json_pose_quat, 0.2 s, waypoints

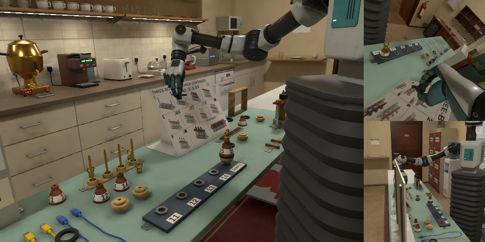R 404 -509 245, 0 0 -100, 35 94 0, 19, tips 15 27 125, 24 61 126, 6 61 125, -10 43 56, -22 42 51. Base. Camera 472 581 459, -7 -95 -29, -100 8 -3
{"arm": {"position": [0.404, -0.509, 0.245], "rotation": [0.000, 0.178, 0.984, 0.002], "gripper": 0.019, "thumb": [0.015, 0.027, 0.125], "index": [0.024, 0.061, 0.126], "middle": [0.006, 0.061, 0.125], "ring": [-0.010, 0.043, 0.056], "little": [-0.022, 0.042, 0.051]}, "base": [0.000, 0.000, 0.000]}

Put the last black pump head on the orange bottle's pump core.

{"arm": {"position": [0.403, -0.508, 0.245], "rotation": [0.000, 0.176, 0.984, 0.002], "gripper": 0.003, "thumb": [0.016, 0.038, 0.121], "index": [0.023, 0.053, 0.124], "middle": [0.006, 0.058, 0.124], "ring": [-0.011, 0.043, 0.056], "little": [-0.021, 0.041, 0.052]}, "base": [-0.011, -0.022, -0.127]}
